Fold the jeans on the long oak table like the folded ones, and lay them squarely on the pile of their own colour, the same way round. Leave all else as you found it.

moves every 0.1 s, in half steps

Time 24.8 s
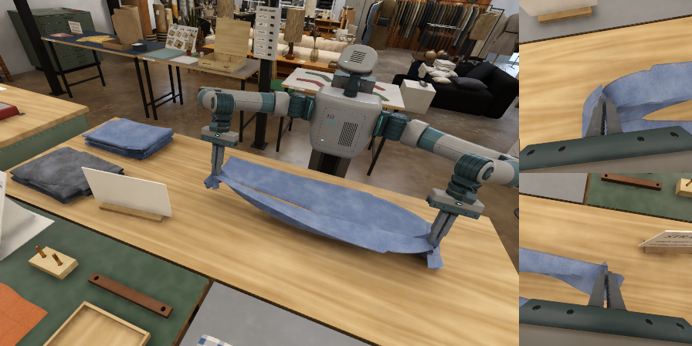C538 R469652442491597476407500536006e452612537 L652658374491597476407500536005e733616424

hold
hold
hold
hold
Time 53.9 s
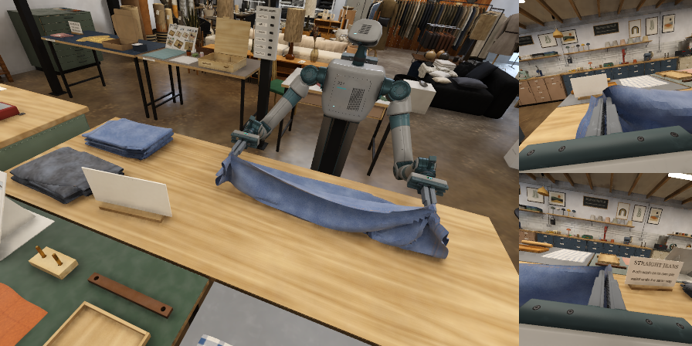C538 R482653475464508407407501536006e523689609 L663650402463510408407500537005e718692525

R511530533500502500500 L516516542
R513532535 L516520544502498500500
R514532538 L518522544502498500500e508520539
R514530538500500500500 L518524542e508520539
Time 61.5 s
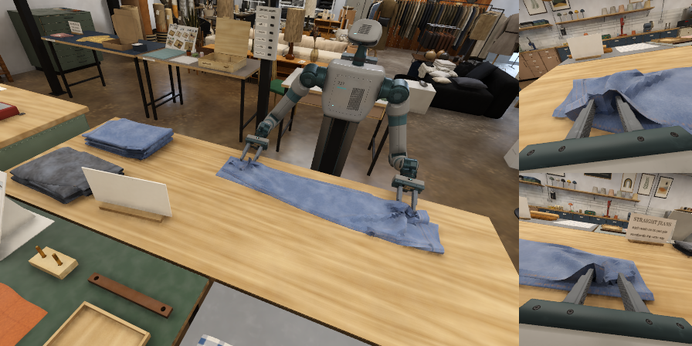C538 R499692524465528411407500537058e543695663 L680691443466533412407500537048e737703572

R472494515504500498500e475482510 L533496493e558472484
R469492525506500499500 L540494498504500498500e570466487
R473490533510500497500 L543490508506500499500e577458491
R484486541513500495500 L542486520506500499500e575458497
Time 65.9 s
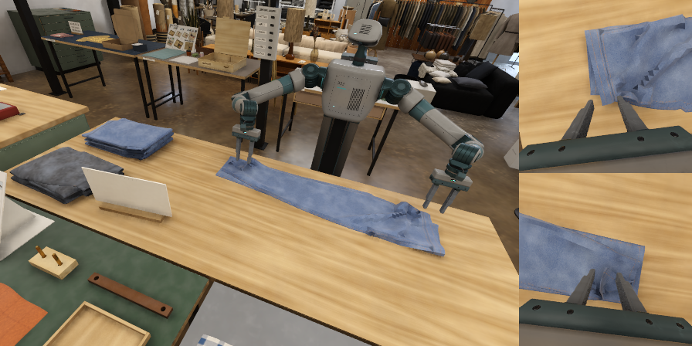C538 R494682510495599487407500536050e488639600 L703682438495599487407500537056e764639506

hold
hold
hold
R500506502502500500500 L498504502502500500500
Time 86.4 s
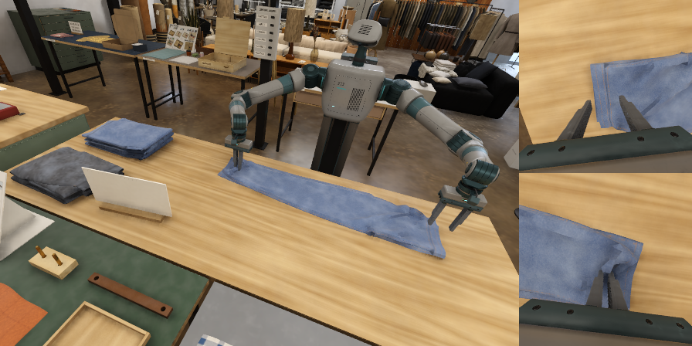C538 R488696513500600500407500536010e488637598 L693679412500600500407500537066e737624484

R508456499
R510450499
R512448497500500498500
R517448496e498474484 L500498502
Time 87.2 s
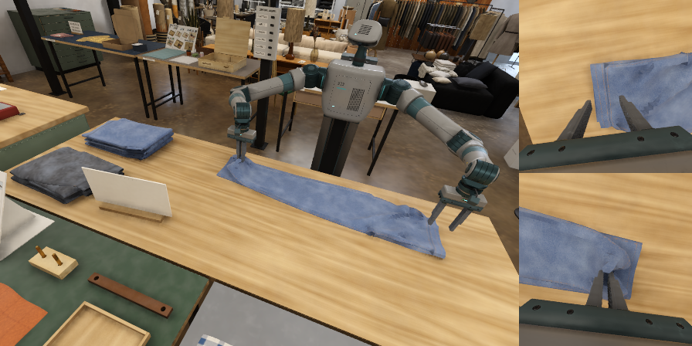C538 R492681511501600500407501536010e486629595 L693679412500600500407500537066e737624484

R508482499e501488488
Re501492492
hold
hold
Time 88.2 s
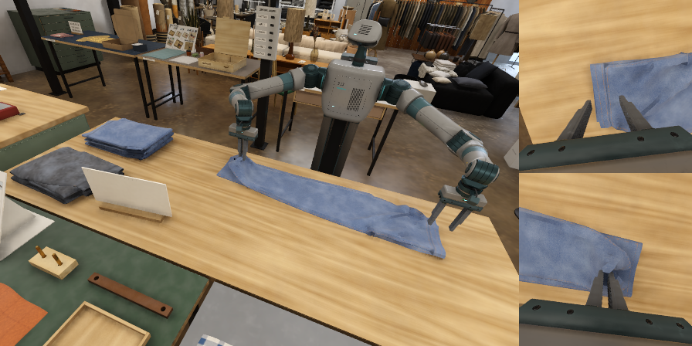C538 R494678511500600500407500536010e486626594 L693679412500600500407500537066e737624484

R537454488501500508500e505466464
R548444485503500508500e506448456
R554438481503500508500e506432454
R560436480505500511500e511422447
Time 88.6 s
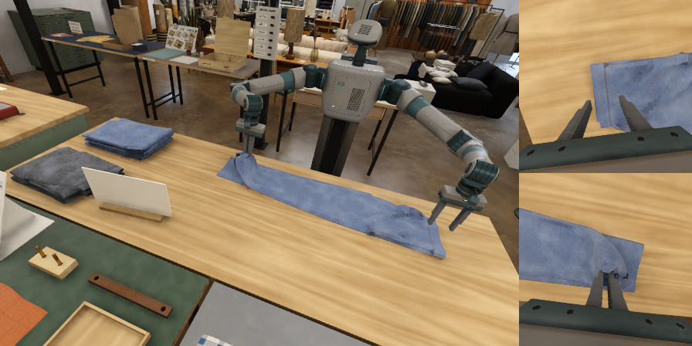C538 R500670508495600501407495537010e486619589 L693679412500600500407500537066e737624484

R564438480505500511500e515422445
R566444478505500511500e522420438
R571448477505500513500e528420436 Le492500497
R573454475505500513500e535416433
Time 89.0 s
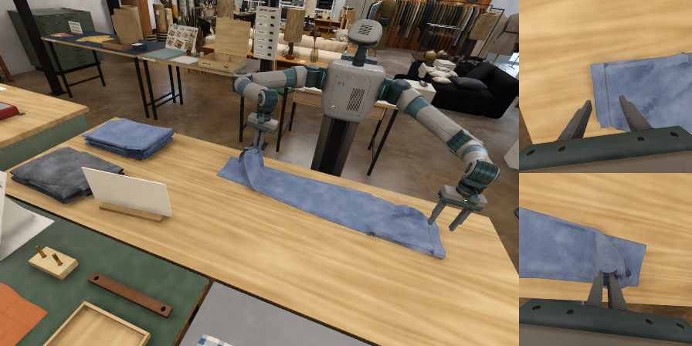C538 R511661504489599504408488536010e489605580 L693679412500600500407500537066e737624484

R577460473505500515500e543422426
R579466472507500515500e552430421
R581472472506500517500e558430421
R583478472506500517500e566440416
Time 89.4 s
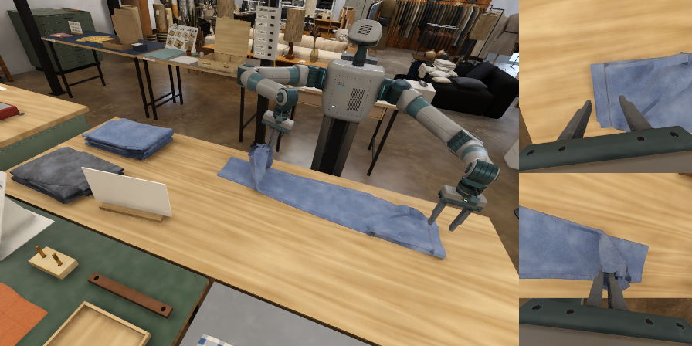C538 R524655499480598508409478536010e496593568 L693679412500600500407500537066e737624484

R583484472506500517500e574436417
R585492472506500517500e580444417
R583498470506500517500e588446418
R583506470506500517500e593466417
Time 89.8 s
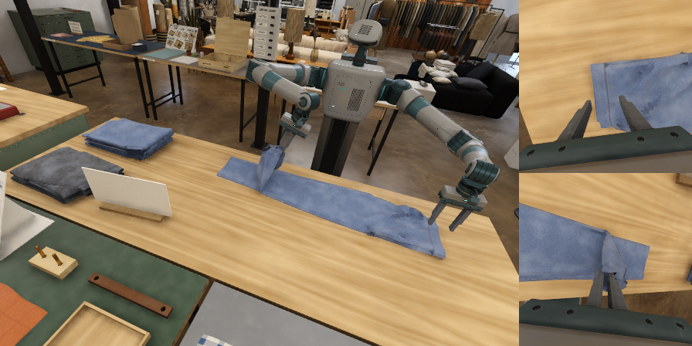C538 R538654493470595512412468534010e509583554 L693679412500600500407500537066e737624484

R581510470506500519500e594480419
R581518472506500519500e602480422
R579524472504500518500e606486424
R579530474504500518500e608500428
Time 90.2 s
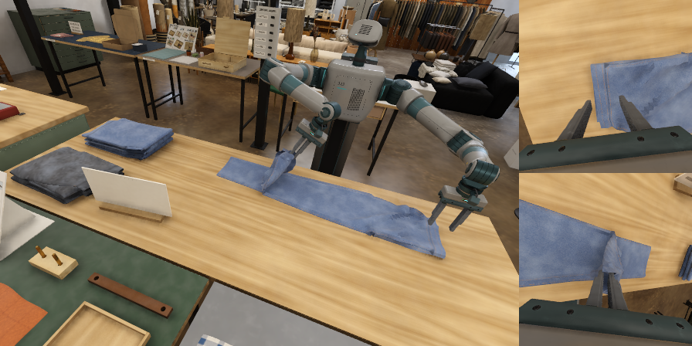C538 R552657488460590516416457533010e525578541 L693679411500600500407500537066e737624484

R577534473506500519500e607516432
R575540475506500519500e617514435
R571544475506500519500e620518439
R569548475506498519500e620530443
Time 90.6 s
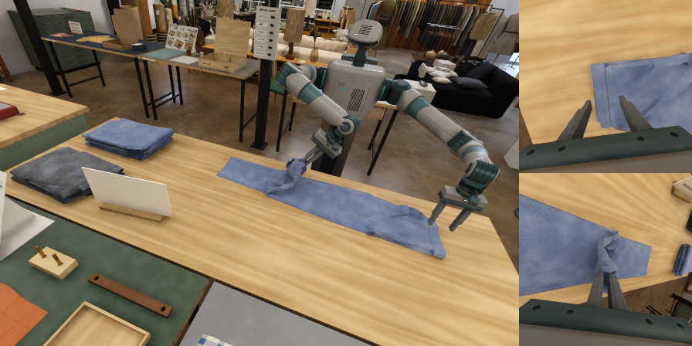C538 R564663483451585520421447531010e543580530 L693679411500600500407500537066e737624484

R567550476506498517500
R564556478506498517500
R560558480504500517500
R556564481504500517500
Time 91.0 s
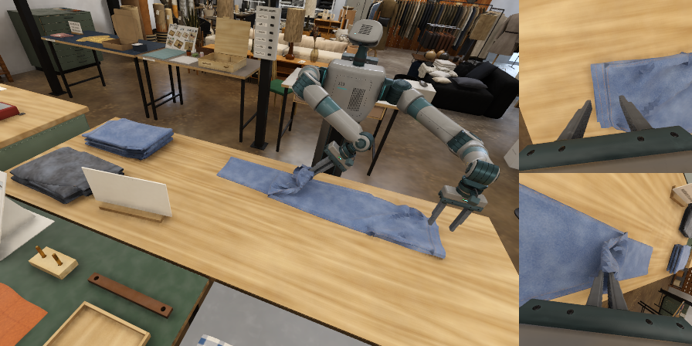C538 R575673479442578523427438529010e561588523 L693679412500600500407500537066e737624484

R552564483504500517500
R546564484503498512500
R539560488503498510500
R529550491501498508500e563570494 Le492502497
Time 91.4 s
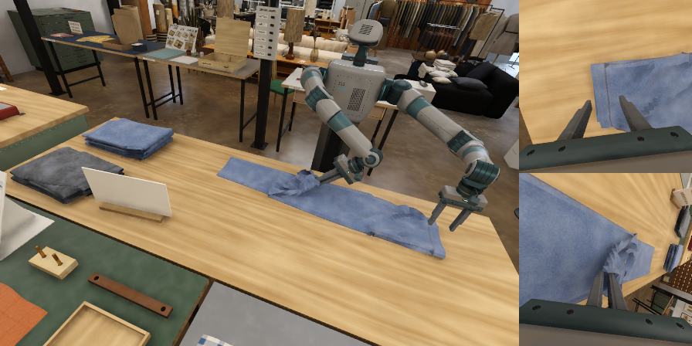C538 R583684475436573525432431527010e577600519 L693679411500600500407500537066e737624484

R522540496
R512524499
R506510501500500502500
hold
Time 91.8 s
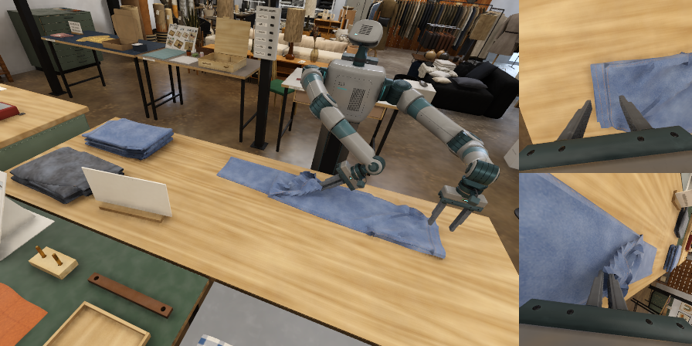C538 R586689474434571526434430526010e582606519 L693679412500600500407500537066e737624484

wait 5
R498498504
hold
hold
R493488505498500498500
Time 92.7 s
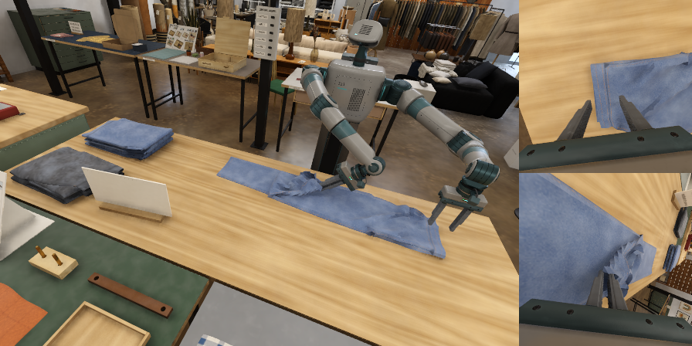C538 R586689474434571526434429526010e582607519 L693679412500600500407500537066e737624484

R487476509498500496500
R479458512499500492500
R470446515497500490500
R464432517497500488500
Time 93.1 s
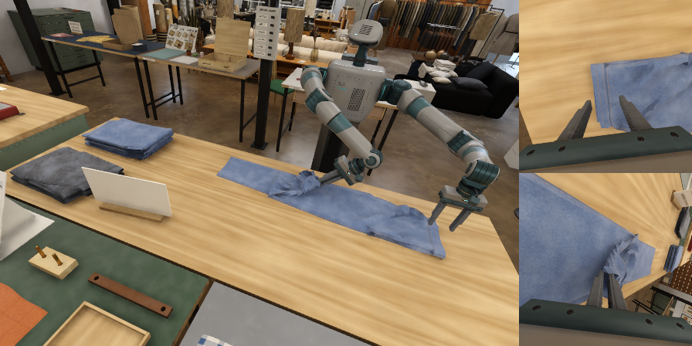C538 R583683476437574524431432527010e575601519 L693679412500600500407500537066e737624484

R458426520495500485500
R454422522495500485500
R450422523496500483500
R445426525496502483500
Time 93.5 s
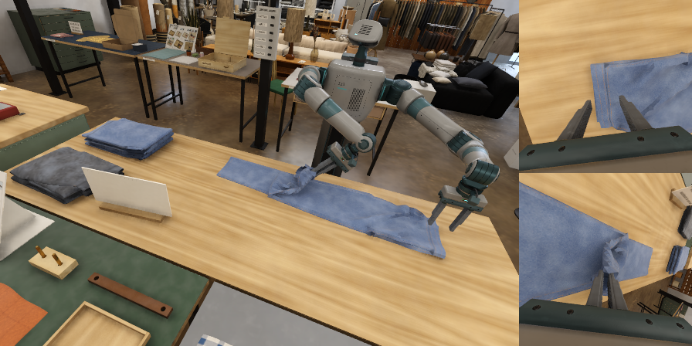C538 R575670479443580521426439529010e561589523 L693679412500600500407500537066e737624484

R441428526494502481500
R435434528494502481500
R431438529492500479500
R427444531494500479500
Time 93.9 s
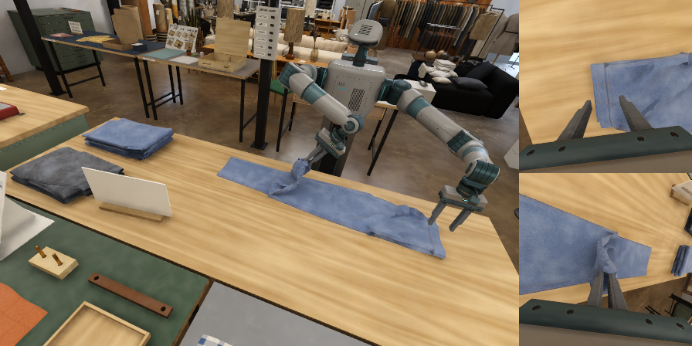C538 R565660483453586518420449531010e544579531 L693679412500600500407500537066e737624484

R424450533492500479500
R422456533492500479500
R418462534492500479500
R416468534492500477500e402488577
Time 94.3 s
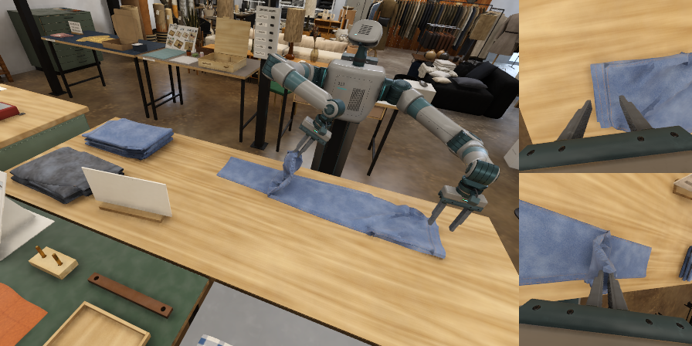C538 R552653488463592514414461533010e526574542 L693679412500600500407500537066e737624484

R414476536492500477500e404496581
R412484536492500477500e407504583
R412492538492500477500e411514586
R412500536492500475500e415524588
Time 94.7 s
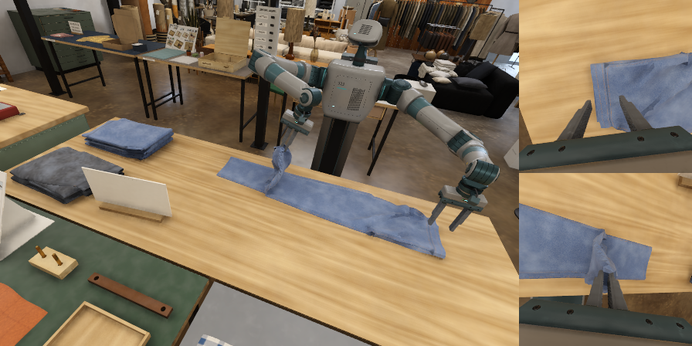C538 R537650493476597509410474535010e510574557 L693679412500600500407500537066e737624484

R412508536490502475500e419532589
R414518536490502475500e425538587
R416526534490500475500e431542588
R420532534490500475500e440544583
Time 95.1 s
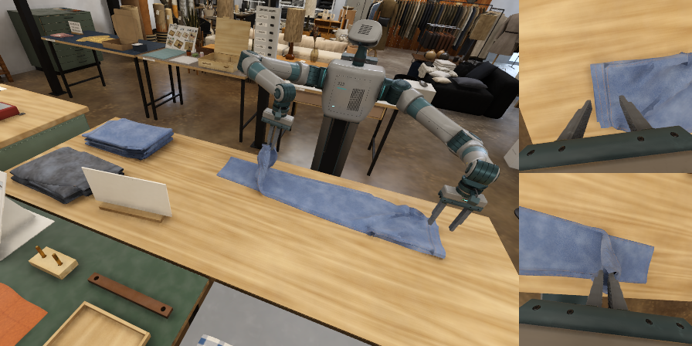C538 R523654499491599504407490536010e496579572 L693679412500600500407500537066e737624484

R422538533490500475500
R425544531490500475500
R427550529490500477500
R429554529490500477500
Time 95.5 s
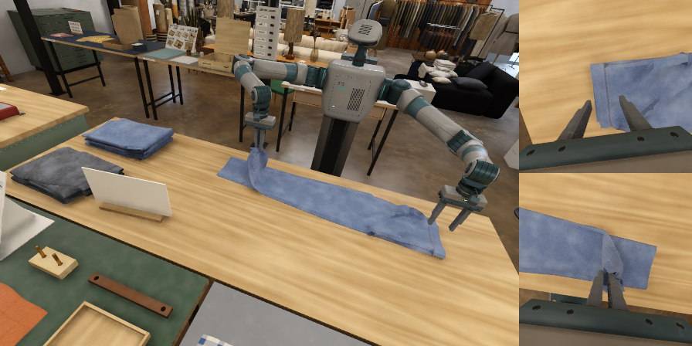C538 R512660503503600499407503536010e488587586 L693679412500600500407500537066e737624484

R431558529490500477500
R435562528490500479500
R435564526492500481500
R439566524492500483500
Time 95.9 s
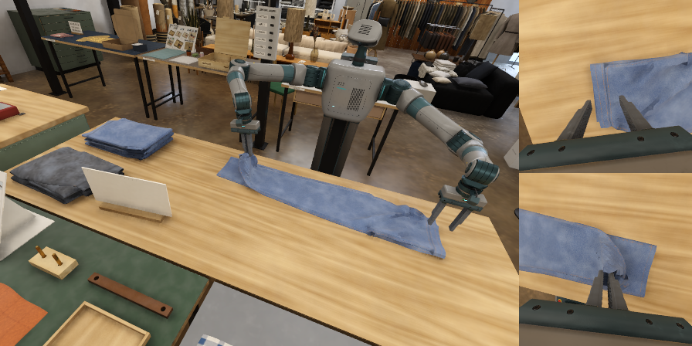C538 R500672508517598494408518535010e483596596 L693679412500600500407500537066e737624484

R443566525493500485500
R446570523495500489500e494534522
R450570523497500494500
R454568520496500496500
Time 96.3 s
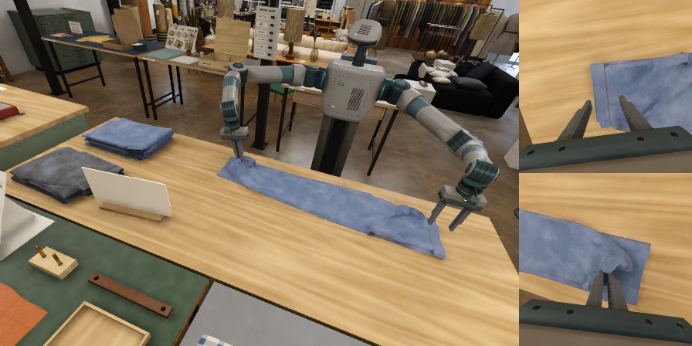C538 R491684512524597491410525535010e481602601 L693679412500600500407500537066e737624484

R460564516
R469552513
R477540512
R487522509
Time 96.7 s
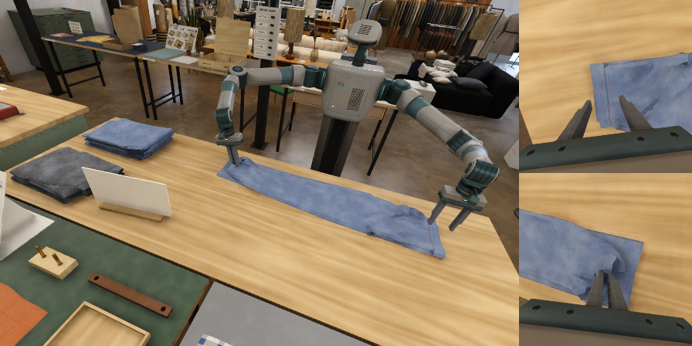C538 R485692514525596490410527534010e481606602 L693679412500600500407500537066e737624484

hold
R500502502
hold
hold
R500498502
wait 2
R502498500
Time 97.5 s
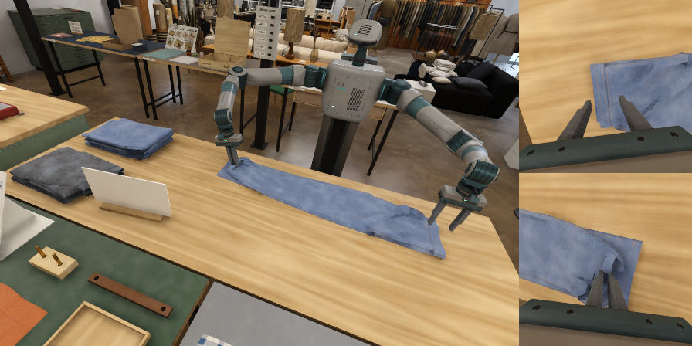C538 R485693514524596490410526535010e481607603 L693679412500600500407500537066e737624484

hold
hold
R496498504504502504540
R489498507505502507540
R479496510505502511538
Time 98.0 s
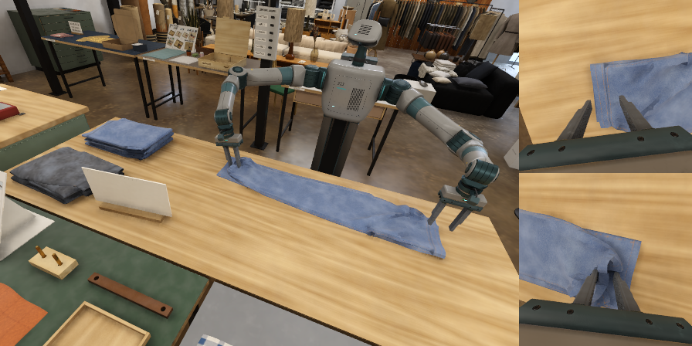C538 R484693514523597491410524536050e481607602 L693679412500600500407500537066e737624484

R470496515505500515500
R460498518506500517500
R456498522506500519500
R451498523506500517500
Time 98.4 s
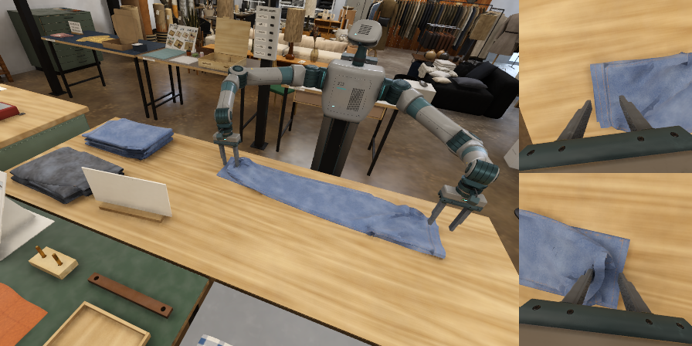C538 R478693516514599495408515536060e481606602 L693679412500600500407500537066e737624484

R451494525506500517500
R453488526505500513500
R457484526505500513500e500486502 Le492500497
R465476525503500510500
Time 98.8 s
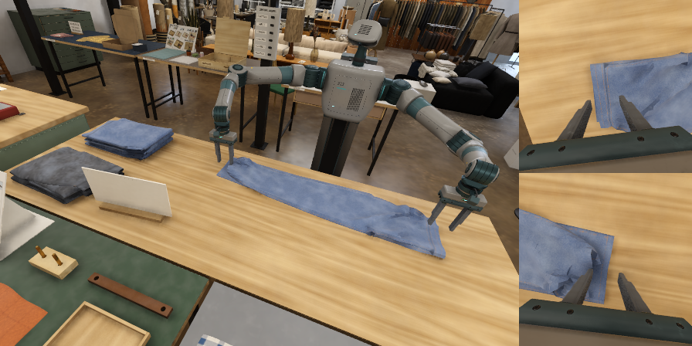C538 R470692520507600498407507537060e481604604 L693679412500600500407500537066e737624484

R474468524503500508500
R484458523503500506500
R490454523503500506500
R496452520
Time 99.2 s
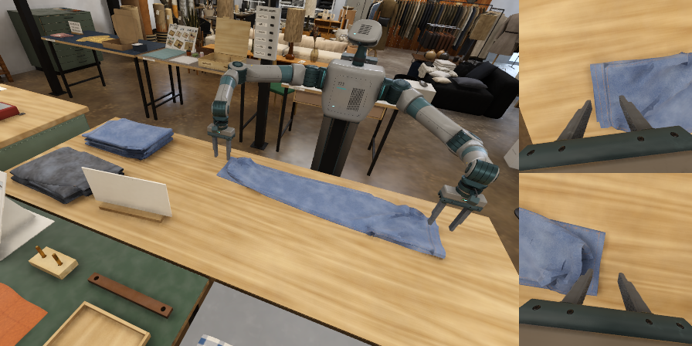C538 R467687524502600499407502537060e480601607 L693679412500600500407500537066e737624484

R500452518502500504500
R505458515
R503466512502500502500
R503480508
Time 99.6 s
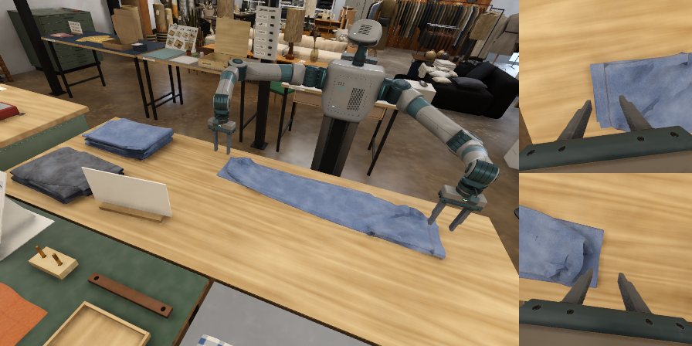C538 R467680526500600500407500537060e480599610 L693679412500600500407500537066e737624484

R502488504
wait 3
R502498502
hold
hold
R504498502
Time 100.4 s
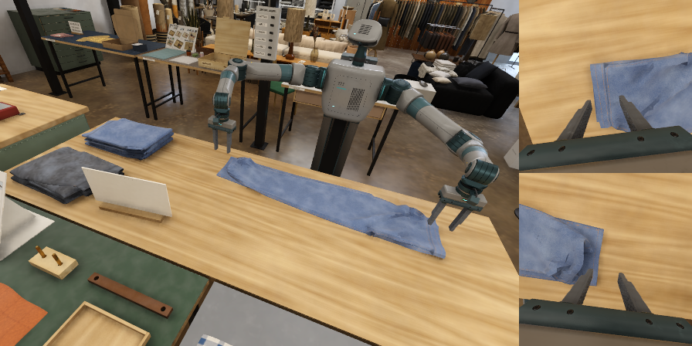C538 R467679527500600501407500537060e480598610 L693679412500600500407500537066e737624484

hold
hold
hold
R505500492498500500460
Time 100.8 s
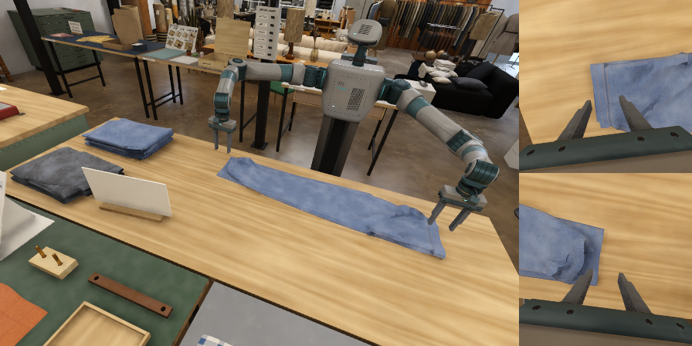C538 R467679527500600501407500537057e480598610 L693679412500600500407500537066e737624484

R510500483498500500460
R517502470498500500460
R522504460500500502480
R525510452
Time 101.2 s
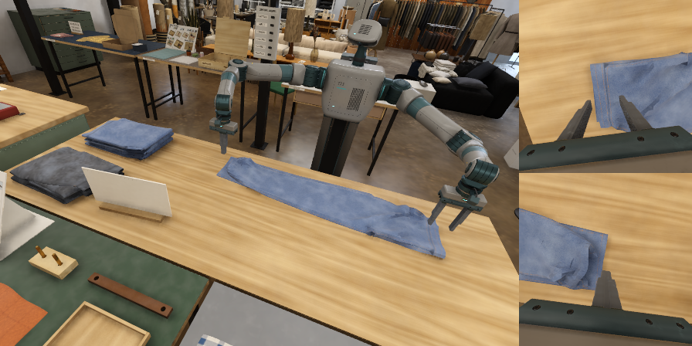C538 R470679521500600500407500537000e481599607 L693679412500600500407500537066e737624484

R527514448
R525522452
R522528456e515506447
R518538464498500500500
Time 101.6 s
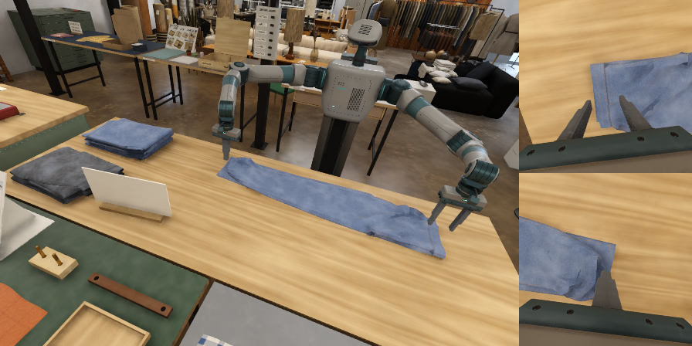C538 R473684513500600500407499537000e482600598 L693679412500600500407500537066e737624484

R513546469
R510550477
R508550483
R505542486
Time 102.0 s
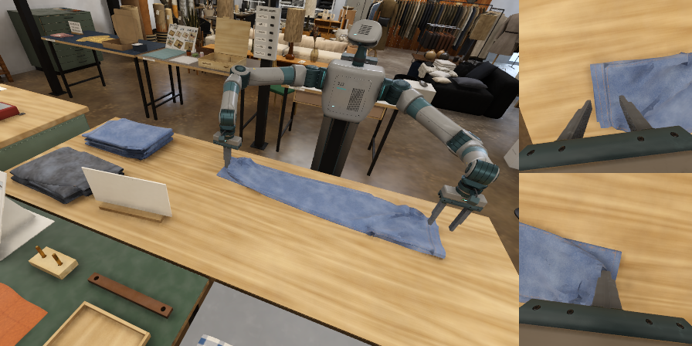C538 R475692509500600500407500537000e484603592 L693679412500600500407500537066e737624484

R503534492
R502520496
hold
hold
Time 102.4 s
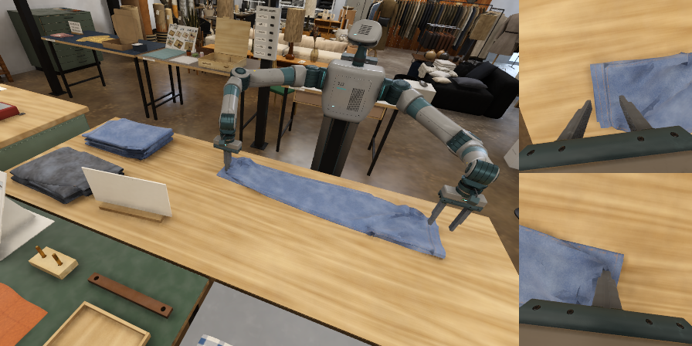C538 R475696508500600500407500537000e485605590 L693679412500600500407500537066e737624484

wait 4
R500500502
hold
R498500498
R494498495
R491498491
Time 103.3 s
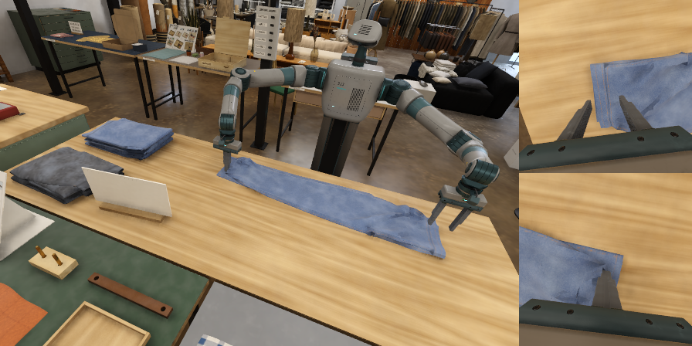C538 R474696508500600500407500537000e485605590 L693679412500600500407500537066e737624484

R485498486
R482500482
R480498478
R480498478
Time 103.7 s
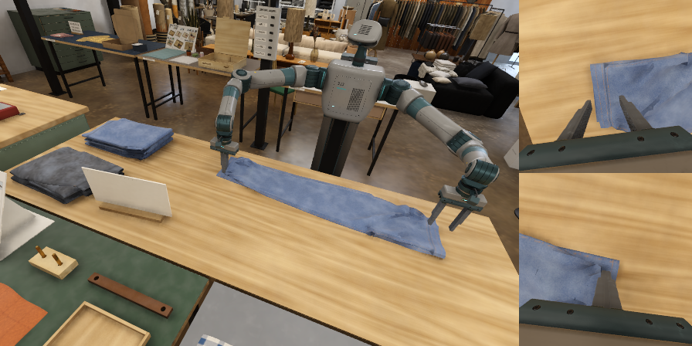C538 R471696504500600500407500537000e486606587 L693679412500600500407500537066e737624484

R478498478
R480500480
R482502480
R485502485
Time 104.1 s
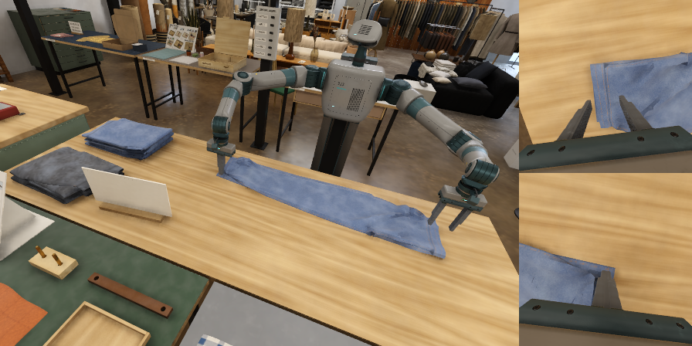C538 R468696501500600500407500537000e488607582 L693679412500600500407500537066e737624484

R489500489
hold
R496498500
hold
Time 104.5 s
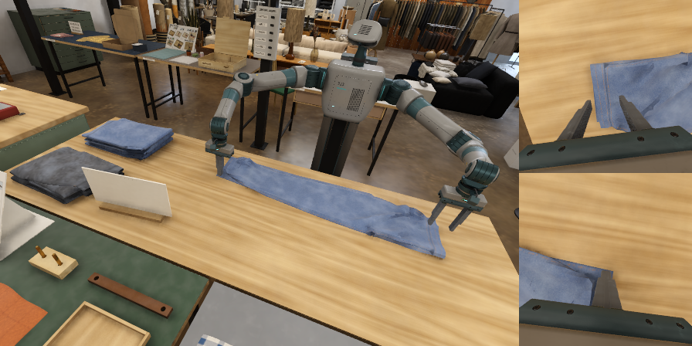C538 R466697500500600500407500537000e489608580 L693679412500600500407500537066e737624484

hold
hold
R502492502
R504486502500498500500
R503476506
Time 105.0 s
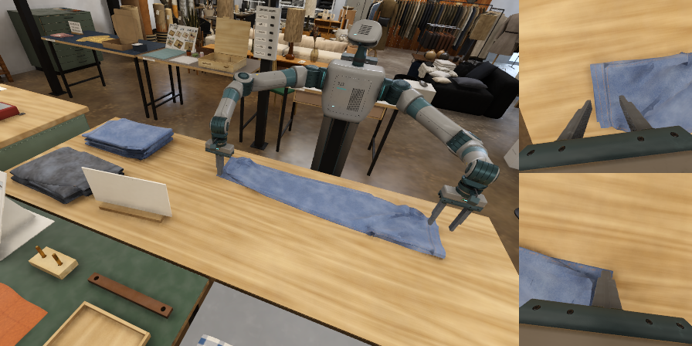C538 R467696499500600500407500536000e489608580 L693679412500600500407500537066e737624484

R505472509
R511470515
R518472520
R524480524
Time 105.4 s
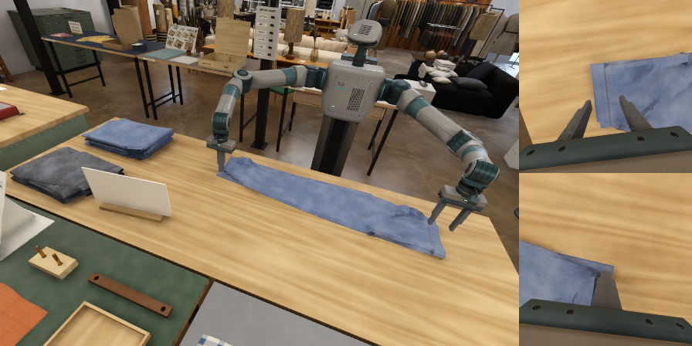C538 R468691502500600500407500536000e488605583 L693679412500600500407500537066e737624484

R527490529
R527504529
R524514524
R518522518
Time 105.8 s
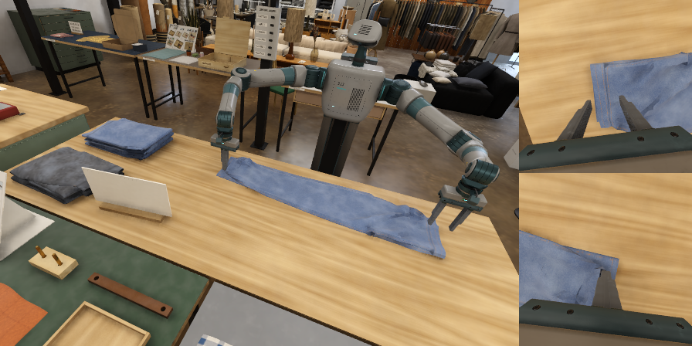C538 R472692506499600499407500536000e485604588 L693679412500600500407500537066e737624484

R513528511
R507526507
R504520504
R502512502
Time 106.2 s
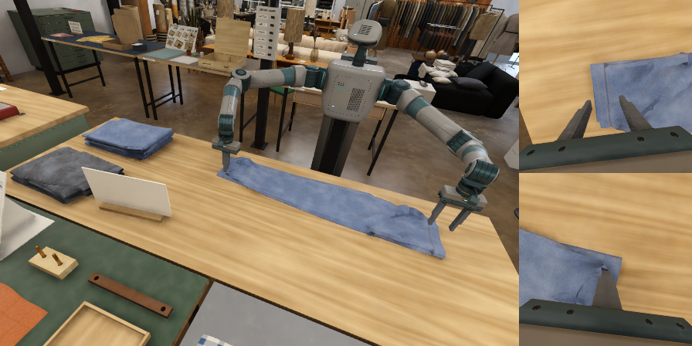C538 R473696507500600500407500536000e485606589 L693679412500600500407500537066e737624484

hold
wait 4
R502500502
R498502500
R496502498
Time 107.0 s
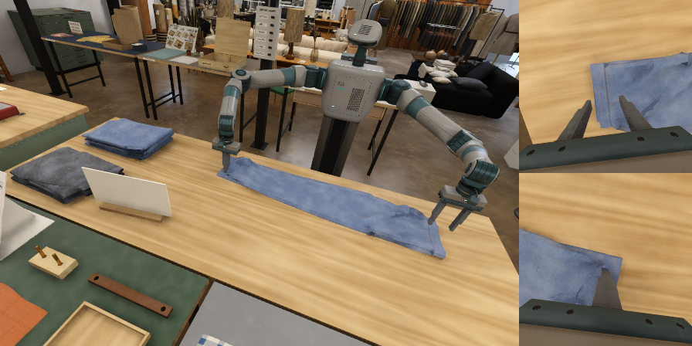C538 R473697506500600500407500536000e485607588 L693679412500600500407500537066e737624484

R491500491
R487500487
R484502482
R480502480
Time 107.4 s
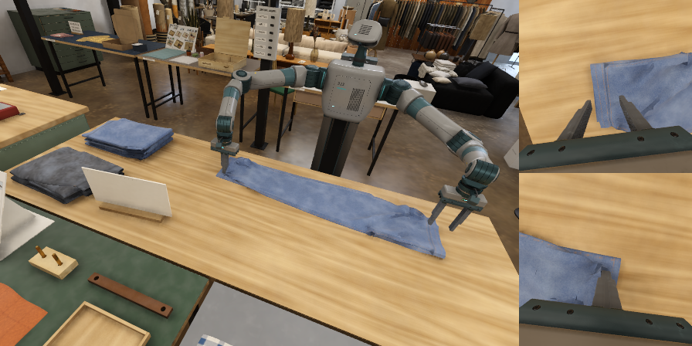C538 R472697505500600500407500536000e486607586 L693679412500600500407500537066e737624484

R478500480
R478500480
R478500480
R480500482
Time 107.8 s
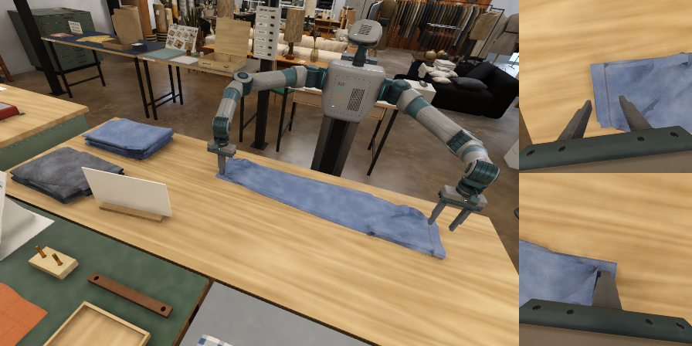C538 R469697502500600500407500536000e488608582 L693679412500600500407500537066e737624484

R485500485
R489500489
hold
hold
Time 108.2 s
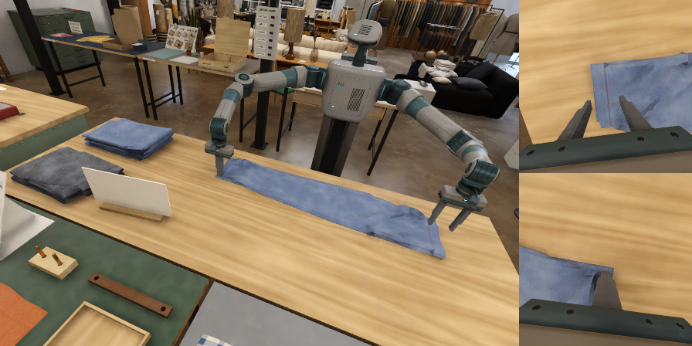C538 R466697499500600500407500536000e490609579 L693679412500600500407500537066e737624484

R498500500
hold
hold
R502488504
R503476508500502500500
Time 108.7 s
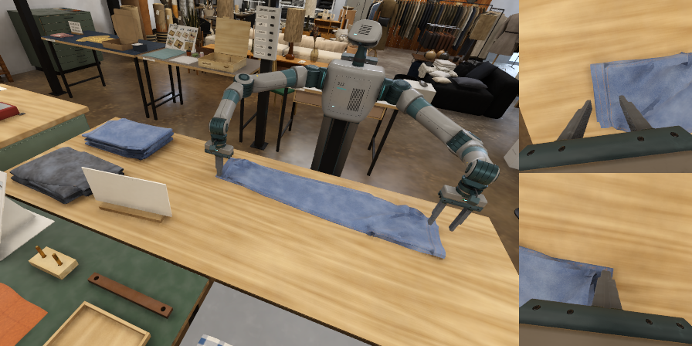C538 R466697499500600500407500536000e490609579 L693679412500600500407500537066e737624484

R505458515
R510446521
R517440532
R526442543
